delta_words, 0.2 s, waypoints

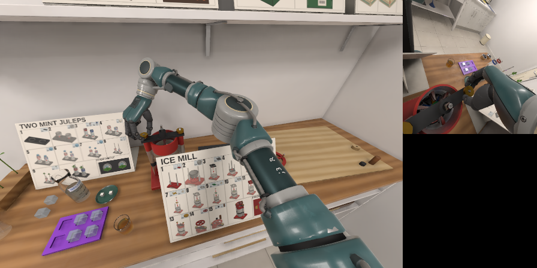R -213 307 397, 1 100 0, -61 1 -80, 20, tips 16 30 124, 24 63 125, 6 66 125, -10 43 56, -22 42 51. Base. Head -14 37. Camera 573, 0 61 79, 100 0 0

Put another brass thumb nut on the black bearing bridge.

R down 1 cw 26 tipleft 1 close 14t501518494i499492498m500489495r500500500l500500500 B500500500
